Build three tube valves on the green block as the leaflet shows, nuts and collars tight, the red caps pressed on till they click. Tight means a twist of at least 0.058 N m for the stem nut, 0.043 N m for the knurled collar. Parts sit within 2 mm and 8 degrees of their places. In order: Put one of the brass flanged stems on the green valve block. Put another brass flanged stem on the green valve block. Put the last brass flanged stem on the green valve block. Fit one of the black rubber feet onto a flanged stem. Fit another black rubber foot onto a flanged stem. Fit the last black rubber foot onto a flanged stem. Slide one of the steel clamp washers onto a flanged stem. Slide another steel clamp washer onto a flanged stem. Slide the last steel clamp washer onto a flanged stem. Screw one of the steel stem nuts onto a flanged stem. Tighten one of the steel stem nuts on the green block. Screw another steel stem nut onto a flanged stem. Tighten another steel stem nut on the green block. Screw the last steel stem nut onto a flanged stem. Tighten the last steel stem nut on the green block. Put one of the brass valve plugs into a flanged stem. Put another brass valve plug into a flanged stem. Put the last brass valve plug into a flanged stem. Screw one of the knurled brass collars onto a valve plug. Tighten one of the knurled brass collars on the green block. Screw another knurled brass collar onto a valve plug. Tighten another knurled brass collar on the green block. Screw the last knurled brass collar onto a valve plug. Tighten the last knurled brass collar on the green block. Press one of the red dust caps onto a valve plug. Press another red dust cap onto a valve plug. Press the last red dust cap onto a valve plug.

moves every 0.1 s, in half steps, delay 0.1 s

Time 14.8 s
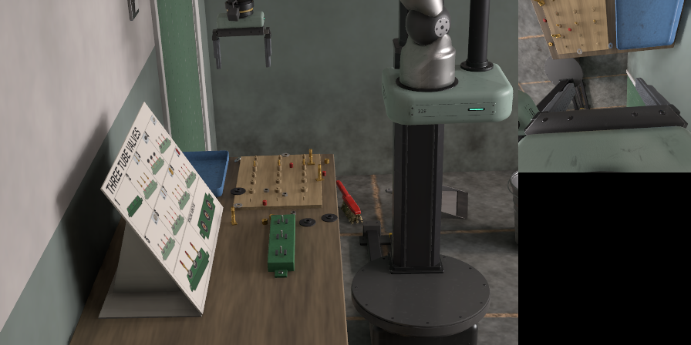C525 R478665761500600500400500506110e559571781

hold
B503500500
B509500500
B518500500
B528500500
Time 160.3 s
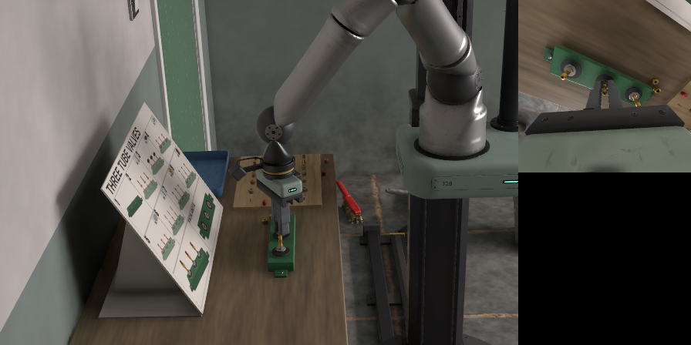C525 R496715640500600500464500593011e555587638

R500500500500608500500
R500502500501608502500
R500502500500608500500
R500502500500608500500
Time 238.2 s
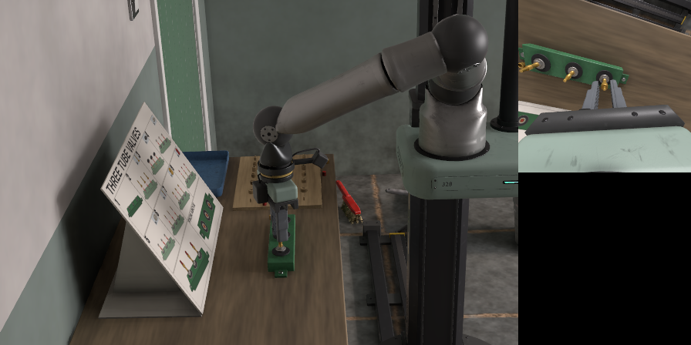C525 R495709623500600500536500407020e575610611

R500498500500392500500
R500500500500392500500e487468525
R500500500500392500500
R500500500499392498500
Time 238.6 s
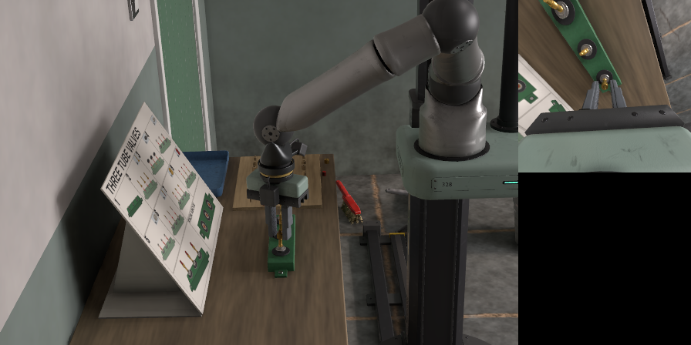C525 R495708624500600500593500463020e572603616

R501498502499392498500e480468529
R500500500500392500500
R502500499500392500500
R500500500500390500500
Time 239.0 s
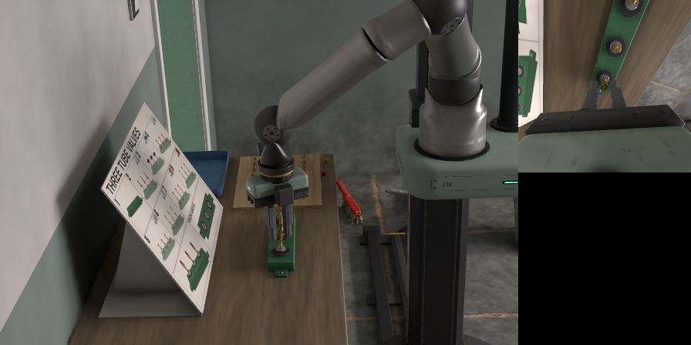C525 R495708624500600500590500544020e568596623

R500500500500392500500
R500500500500392500500e479480530
R500500500500392500500
R500500500500392500500
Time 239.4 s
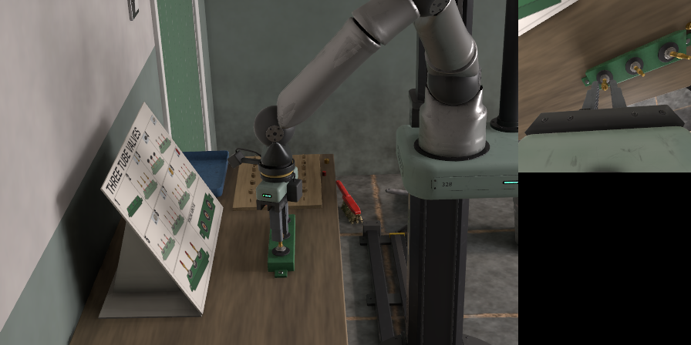C525 R495709624500600500526500596020e563590630

R498498501500392500500
R500498500500392500500
R502500499500392500500
R500500500502392499500
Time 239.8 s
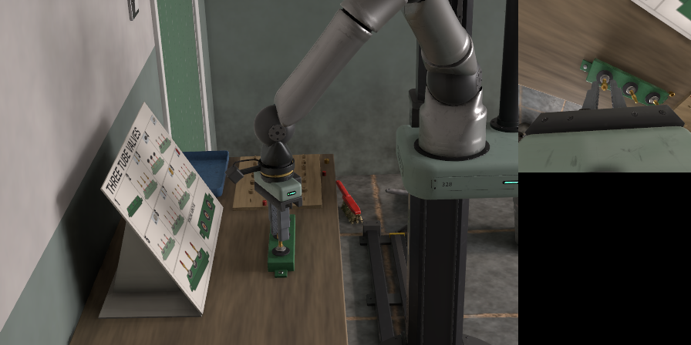C525 R495708623500600500446500584020e558586638

R500500500502392499500e479492527
R500500500500392500500
R500500500500392500500
R500500500500392500500
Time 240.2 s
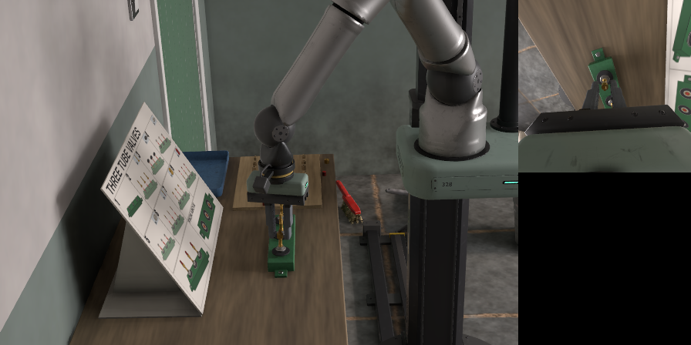C525 R495708623500600500401500516020e553583645

R500500500500400500480
R500500500500438500500
R500500500
hold
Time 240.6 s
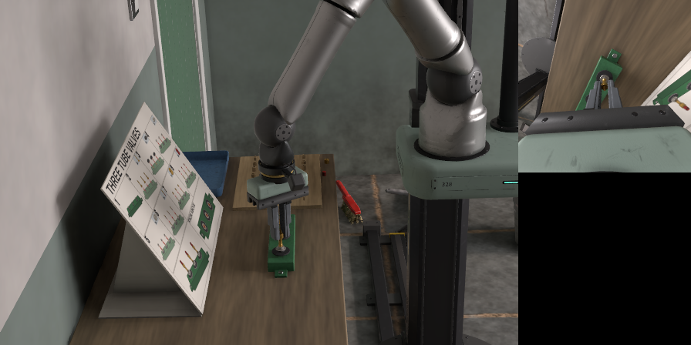C525 R495708624500600500414500450011e548582651

hold
hold
R500500500499546498500e512504481
R500500500499594498500
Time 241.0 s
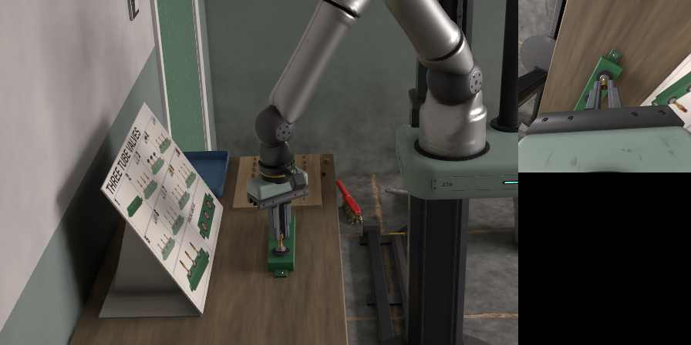C525 R495708624500600500411500453011e548582651

R500500500500608500500
R500500500500608500500
R500500500502608499500
R500500500502608499500
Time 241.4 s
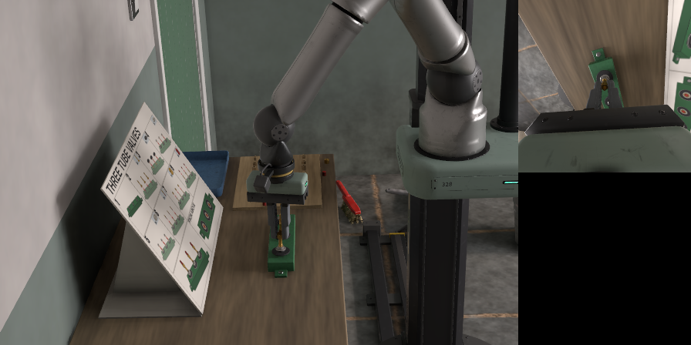C525 R495708624500600500406500534011e553584645

R500502500500608500500
R500502500500608500500
R500500500500608500500
R500500500500608500500e527520460
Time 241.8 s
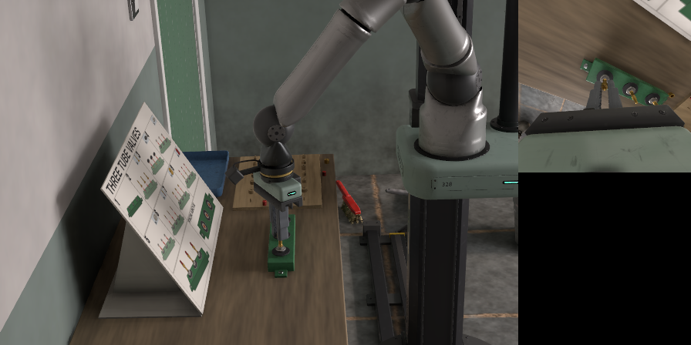C525 R495708623500600500462500593011e558586638

R500500500500608500500
R500502500500608500500
R500502500500606500500
R500500500502606499500
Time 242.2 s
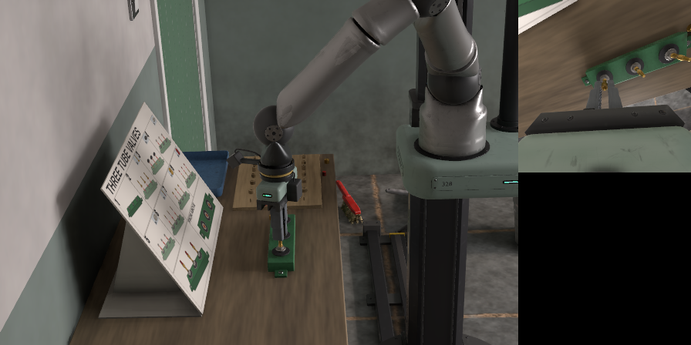C525 R495708623500600499544500590011e563591629

R500500500502608499500
R500502500500608500500e524532464
R500502500501608502500
R500500500501608502500
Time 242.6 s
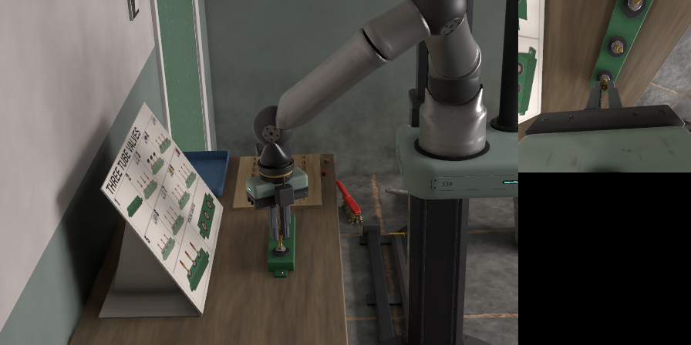C525 R495709623500600500596500528011e568597622

R500500500500608500500
R500502500500608500500
R500502500500608500500e518536472
R500502500500608500500
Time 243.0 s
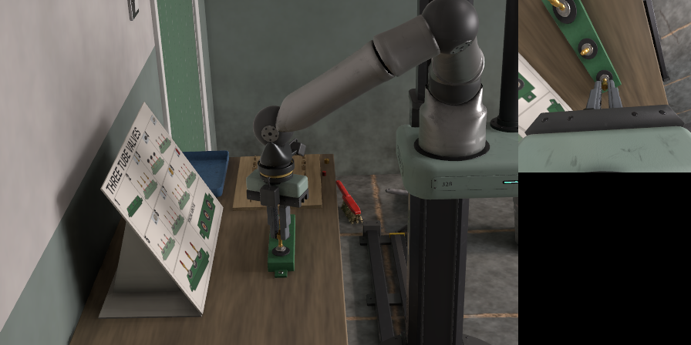C525 R495709623500600500585500447011e572604616

R500502500500608500500
R500502500500602500500
R500502500500562500500e509524485
R500502500500520500500
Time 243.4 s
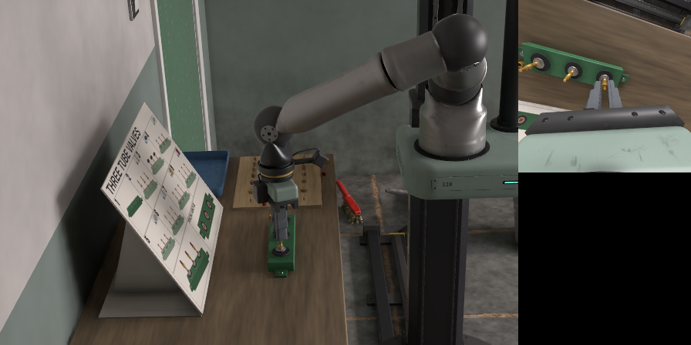C525 R495709623500600500524500403011e575611611

hold
hold
R500500500500500500510
R500500500500500500509
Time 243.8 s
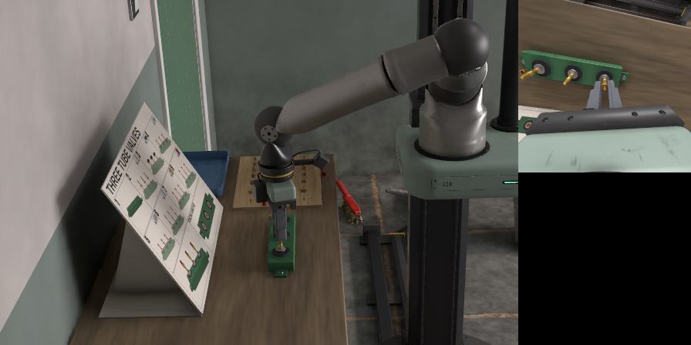C525 R495709623500600500521500402012e576613610

hold
hold
R500500500500492500500
R500500500500452500500
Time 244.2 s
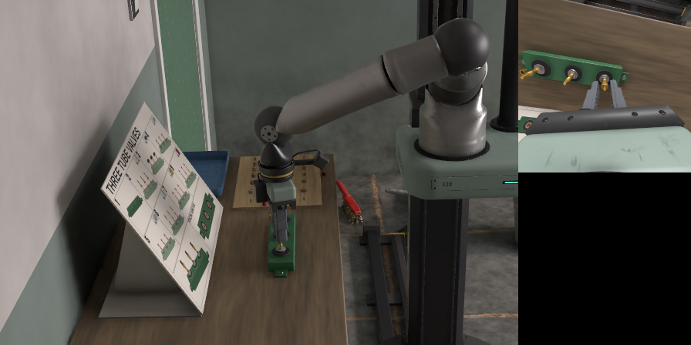C525 R495709623500600500521500402020e576613610

R500500500500410500500
R500500500500394500500
R500498500500392500500e488470522
R500498500500392500500
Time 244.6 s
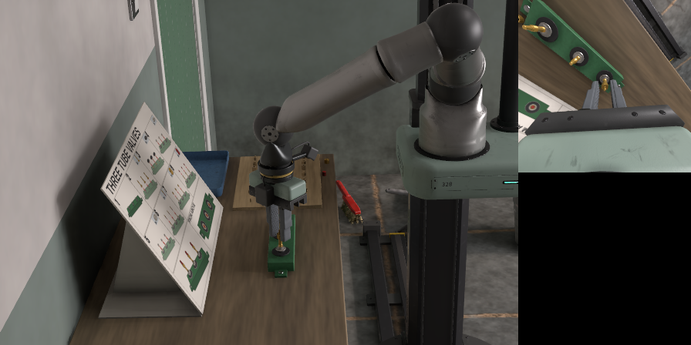C525 R495709623500600500577500436020e574607613

R500500500500392500500
R498500501500392500500
R500500500500392500500
R500500500500392500500e484472527
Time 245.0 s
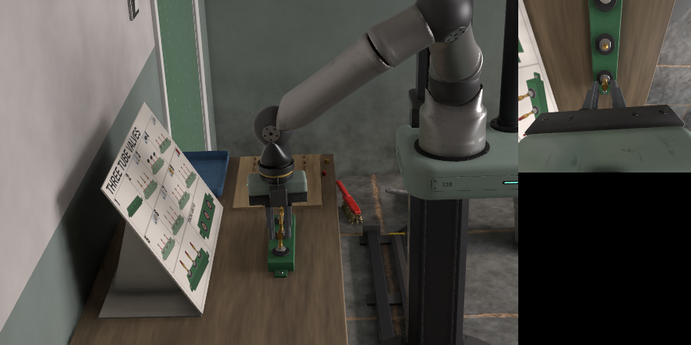C525 R495709623500600500599500515020e570600619

R501500502500392500500
R500500500500392500500
R500498500500392500500
R500500500500390500500
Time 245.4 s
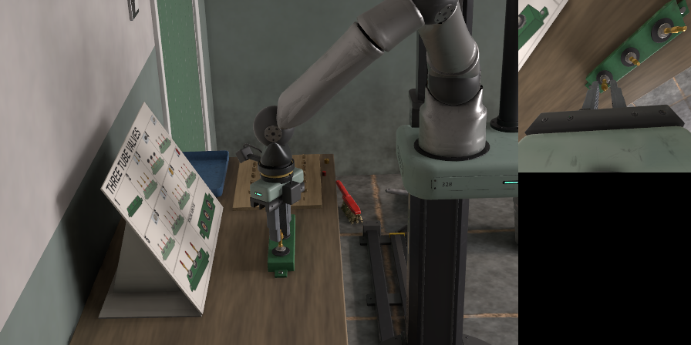C525 R495709624500600500555500583020e565593626

R500500500500392500500
R500500500500392500500e480482529
R500500500500392500500
R500500500500392500500
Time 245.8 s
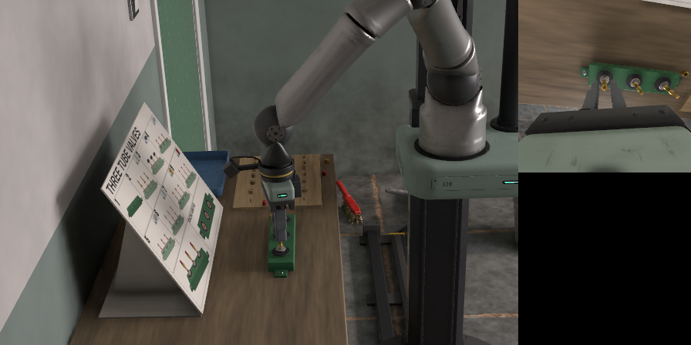C525 R495709623500600500475500597020e560588634

R500500500500392500500
R500498500500392500500
R500500500500392500500
R500500500500392500500
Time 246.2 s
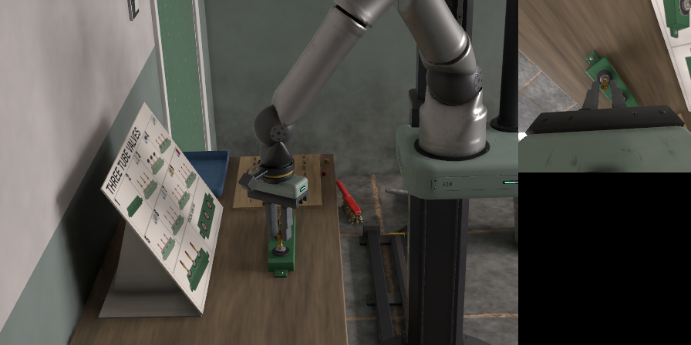C525 R495708623500600500411500546020e555585641

R500500500500392500500
R500498500500392500500e484494527
R500500500500400500480
R502500499500438500500
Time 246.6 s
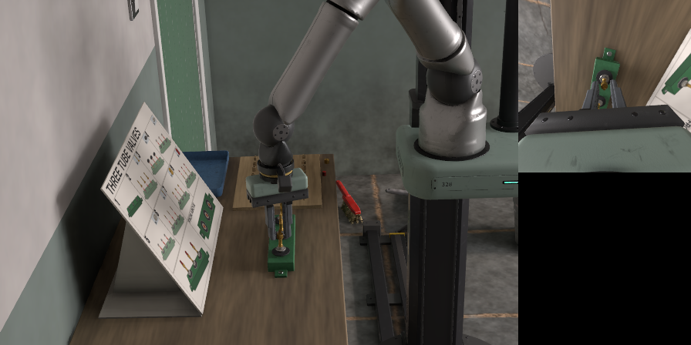C525 R495708624500600500406500465020e550583648

R498500501500480500500
R500500500
hold
hold
R500500500500546500500
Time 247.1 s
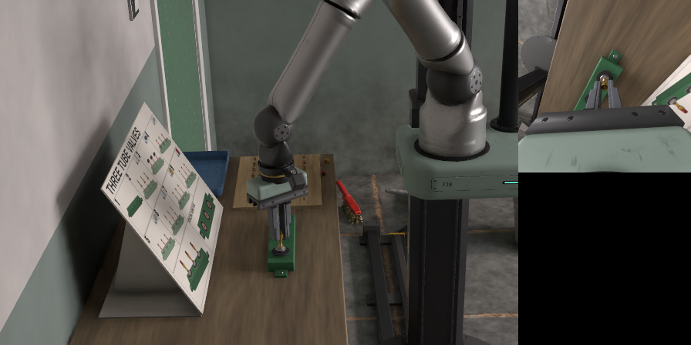C525 R495708623500600500414500449011e549583651

R500502500500592500500
R500502500501606502500
R500502500500608500500
R500502500500608500500
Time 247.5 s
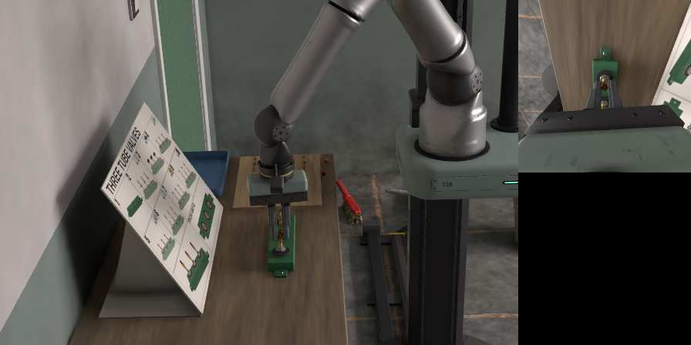C525 R495709623500600500400500502011e552583646

R500502500500608500500
R500502500500608500500e525516461
R500502500500608500500
R500502500502608499500
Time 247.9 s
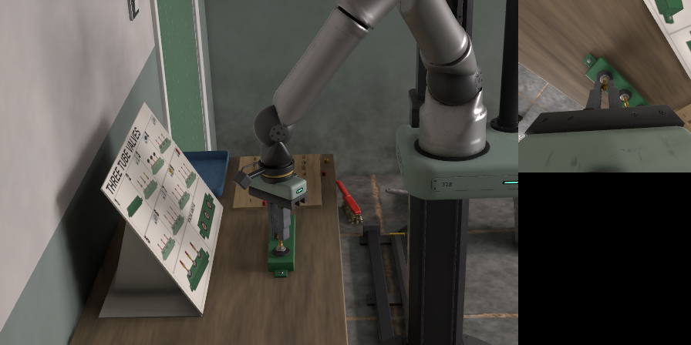C525 R495709623500600499435500576011e557586639

R500502500500606500500
R500502500500606500500
R500502500500608500500
R500502500500608500500e525528461
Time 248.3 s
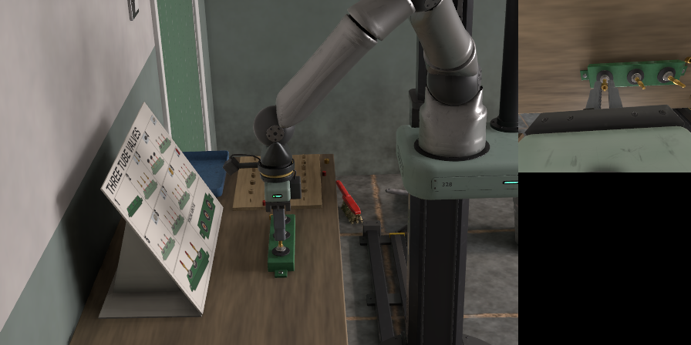C525 R495709623500600500512500599011e562590631

R500502500500608500500
R500502500500608500500
R500502500500606500500
R500504500500606500500
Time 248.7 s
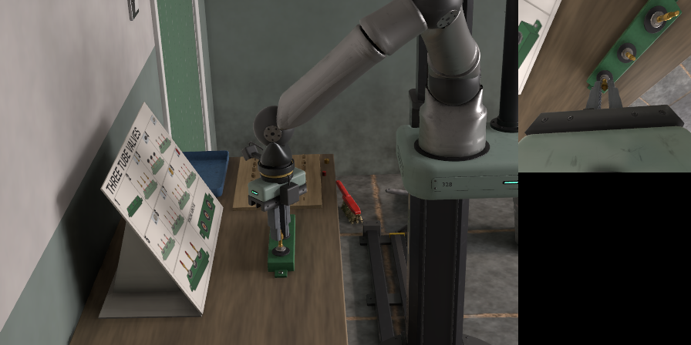C525 R495709623500600500582500557011e567596624

R500504500500608500500e521536466
R500504500500608500500
R500504500500608500500
R500504500500608500500
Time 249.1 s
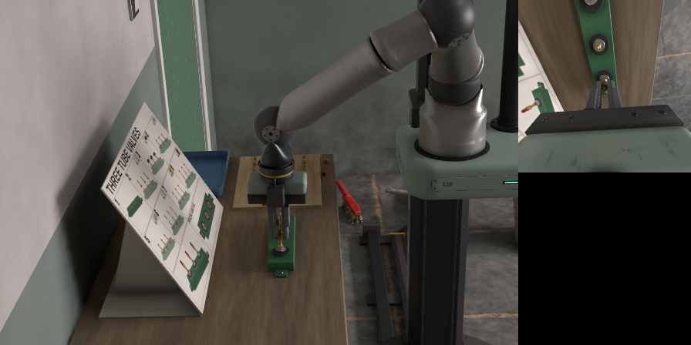C525 R495709623500600500598500479011e572603617

R500504500502600499500e515536474
R500502500502562499500
R501502502500522500500
hold
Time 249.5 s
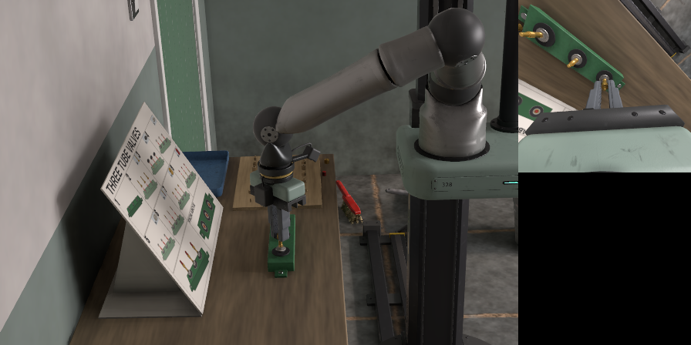C525 R495709623500600500563500422012e574609612

hold
R500502500500518500500
R500502500500536500500
R500502500502526499500
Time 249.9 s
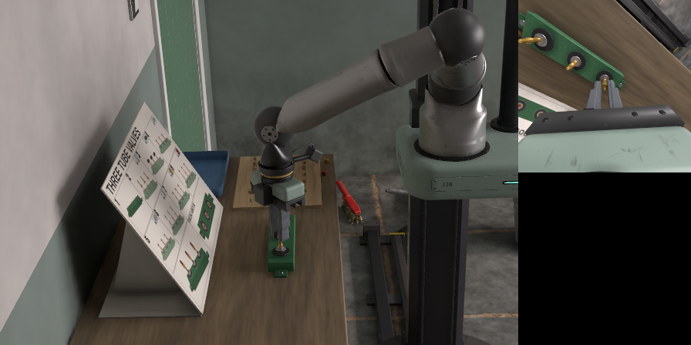C525 R495709623500600500556500417011e575609612

hold
hold
R500502500500500500510
R500502500500500500509
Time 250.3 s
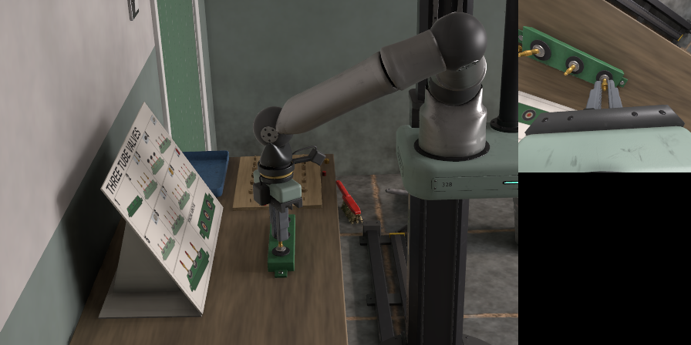C525 R495709623500600500546500411011e575610611

hold
hold
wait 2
R500494500
R501468502
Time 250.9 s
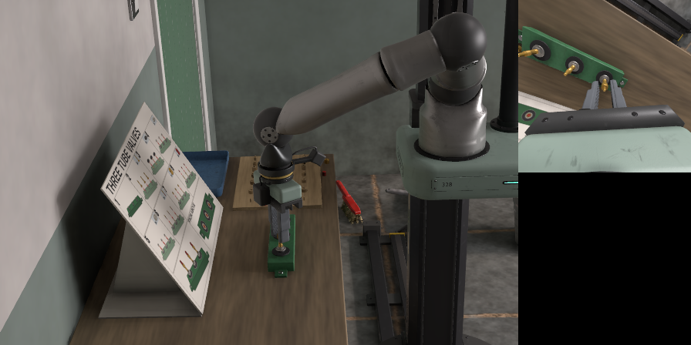C525 R495709623500600500546500411020e575611611

R503444508500494500500
R510448539500474500500e512458523
R520466570500454500500e506450532
R525490588500442500500e492446540
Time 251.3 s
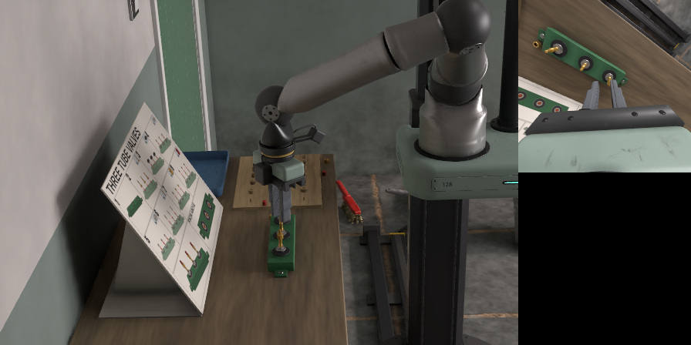C525 R496699629500600500558500419020e577604615

R525508597500436500500e479448546
R526516599500432500500e471452549
R529516600500432500500
R528516598502434499500
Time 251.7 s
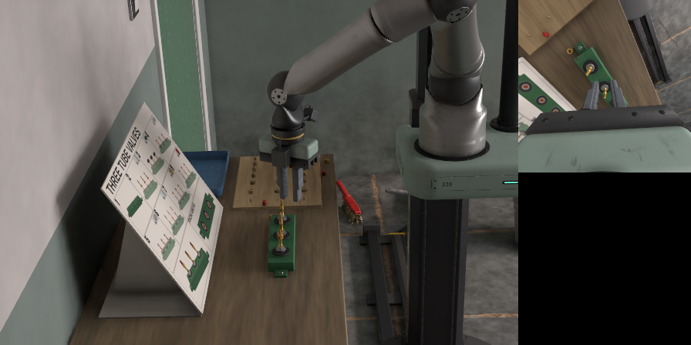C525 R502701651500600499590500456020e574592625

R526516599502434499500
R526516599500432500500
R526516599500432500500
R528516598502434499500
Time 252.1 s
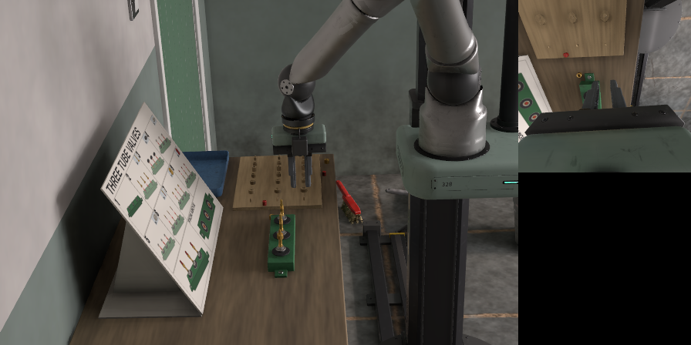C525 R508704673500600499600500507020e564582640

R528514598502434499500
R528514601500432500500
R526516599500432500500
R528516598500434500500
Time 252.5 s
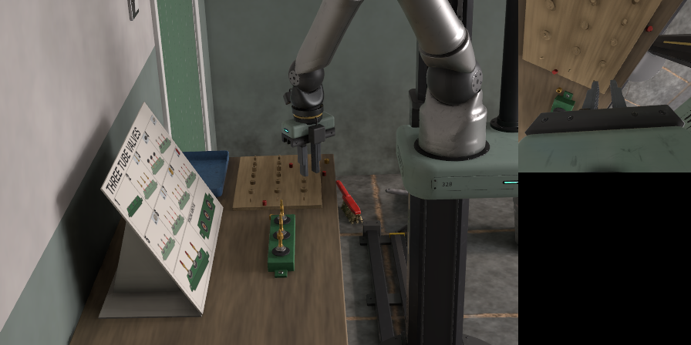C525 R514708696500600499584500555020e554576658

R528516598500434500500e463496584
R528516601502434499500
R526516599503432501500
R526516599500432500500
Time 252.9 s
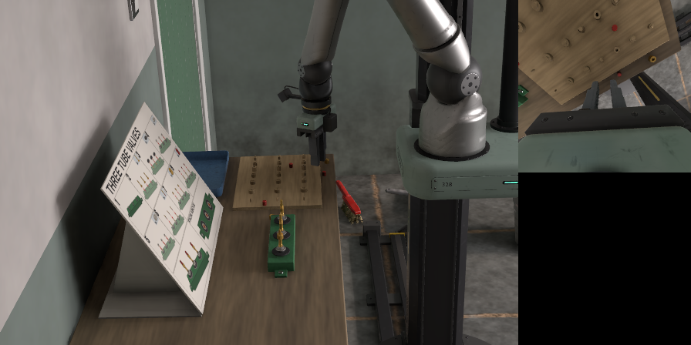C525 R520712718500600500546500589020e545574678

R527516596500434500500
R523514582500446500500
R518510562500460500500
R510504534502476499500
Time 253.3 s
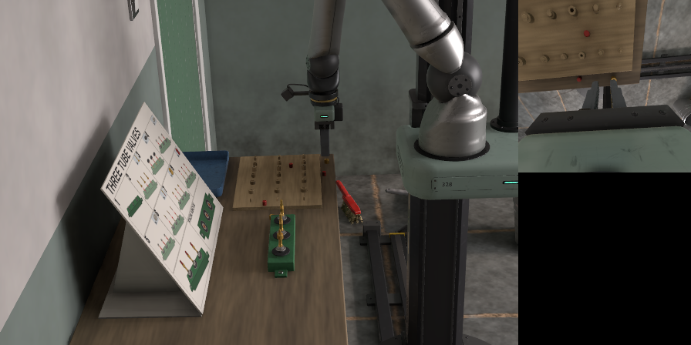C525 R525715737500600499503501600020e542575698

hold
R500500500
hold
R500504500
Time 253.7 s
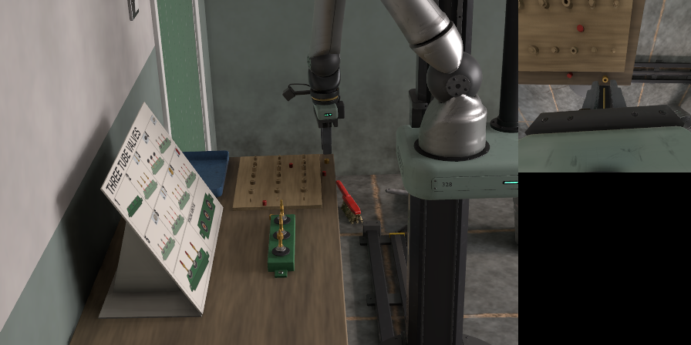C525 R526715740500600500495500600020e541576702

R500522500
R499538503
R499534503
R500522500
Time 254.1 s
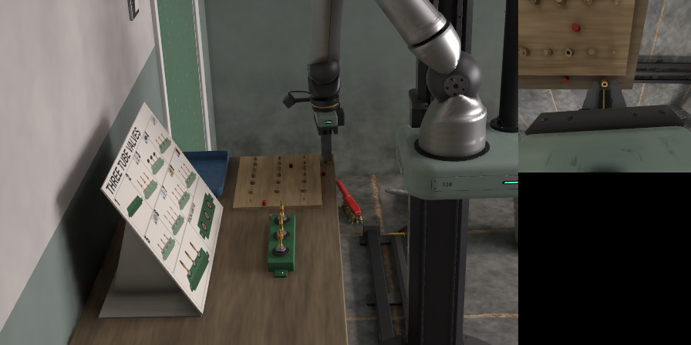C525 R526721740501600500496500600020e538578706

hold
R500502500
hold
R499500498500500500480
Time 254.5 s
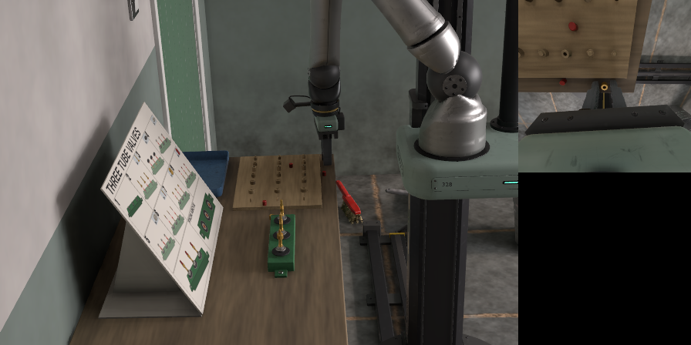C525 R526723740500600500496500600020e537580708

hold
R500500500
hold
hold
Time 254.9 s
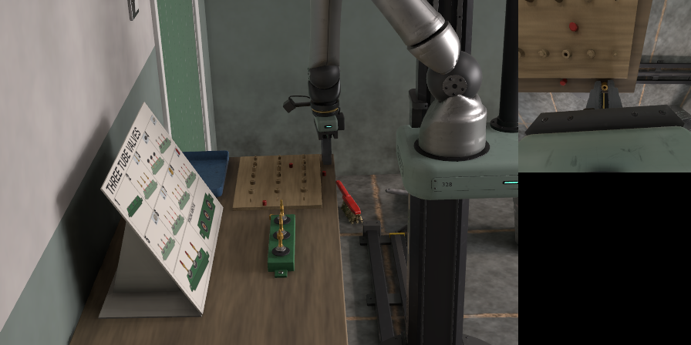C525 R526723740500600500496500600011e537580708

hold
R495478484500488500500
R488458462500474500500
R481460432500454500500
R473474411500436500500
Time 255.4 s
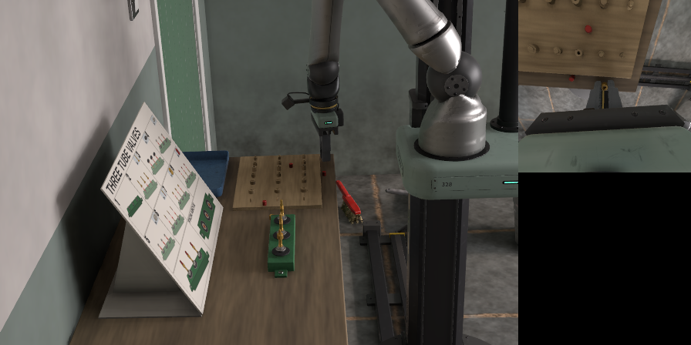C525 R525718736500600500486500599011e540577703

R469482401500430500500
R470482399500430500500
R468480400500430500500
R467480398498428501500e525490449
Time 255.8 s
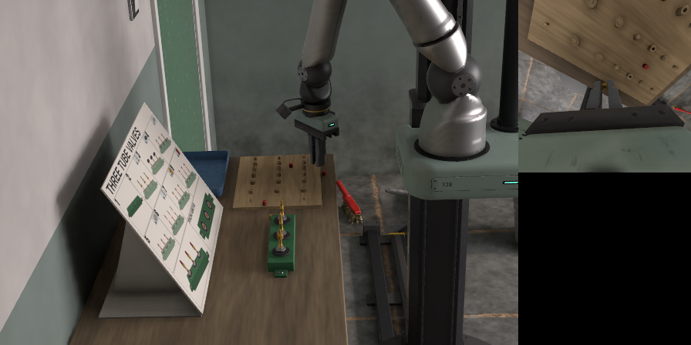C525 R518713715500600501439499579011e547572690

R467480398498428501500e524492455
R468480400500430500500
R468480400500430500500
R468480400500428500500
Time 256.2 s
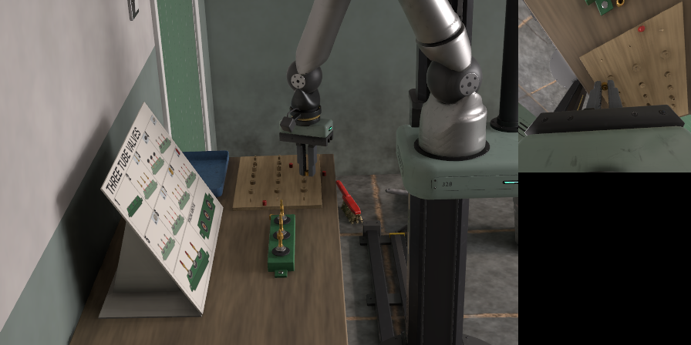C525 R511708692500600501406500534011e553570679

R470480399499428498500
R470482399499430498500
R468482400498430501500
R468480400498430501500
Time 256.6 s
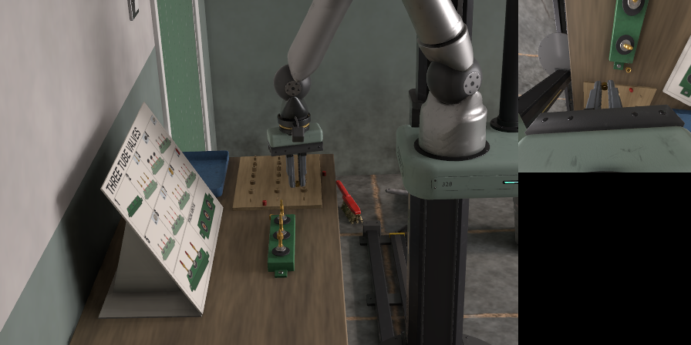C525 R505704669500600501402500479011e555570673

R468480400500430500500
R470484403500432500500
R476496423498446501500
R483506447498462501500
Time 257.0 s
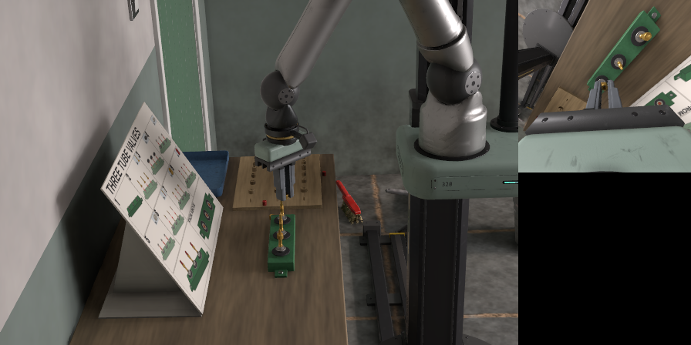C525 R498700647500600501427501431011e553573668

R490506473500480500500
R497502492
hold
hold
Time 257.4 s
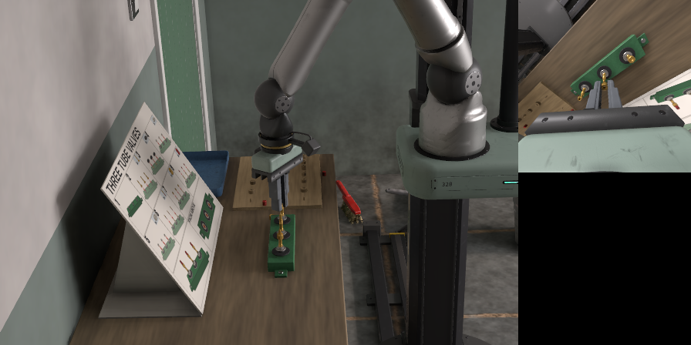C525 R495701640500600501441500419011e550575665

R501512502
R503524501501500502500
R502524499
R500518500501500502500
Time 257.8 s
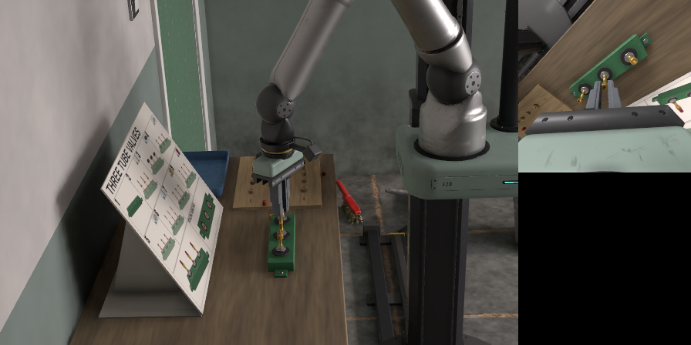C525 R496704640499600501441500419011e549576664

R498516501
R500514500
R500512500
R500512500
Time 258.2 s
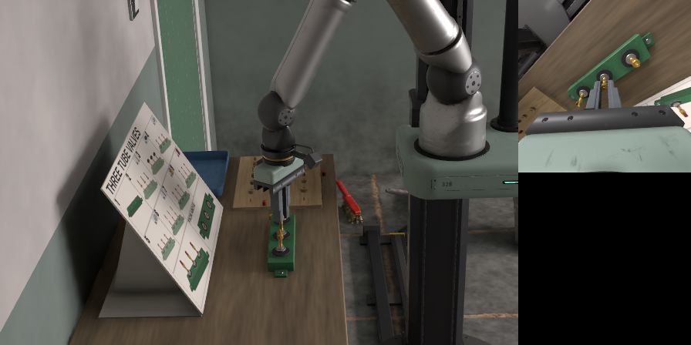C525 R496707640498600501441500419011e547577663

R500508500
hold
hold
R500504500500548500500
R500504500500598500500
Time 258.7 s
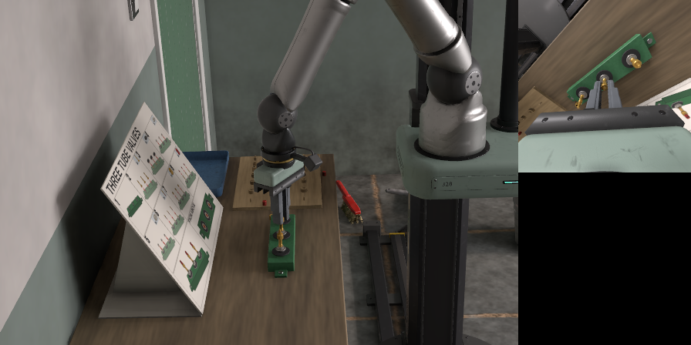C525 R496708640498600501441500419011e547578662

R500504500502614499500e517510456
R500504500502614499500
R500504500500614500500
R500504500500614500500
